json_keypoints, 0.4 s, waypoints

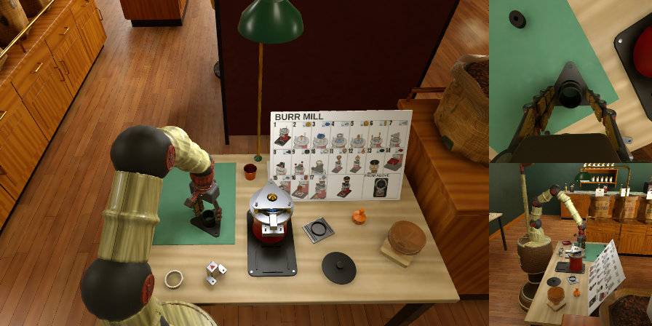R 425 -305 55, -1 1 -100, -85 -53 0, 70. Base. Camera -230 -119 1084, 59 -31 -75, -47 -88 -1
{"arm": {"points": [426.4, -306.4, 175.2, 463.4, -281.4, 55.1, 387.1, -329.5, 55.4]}, "base": [0.0, 0.0, 0.000]}

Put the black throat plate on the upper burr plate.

{"arm": {"points": [426.4, -305.3, 171.3, 463.7, -280.9, 51.1, 387.4, -329.0, 51.5]}}
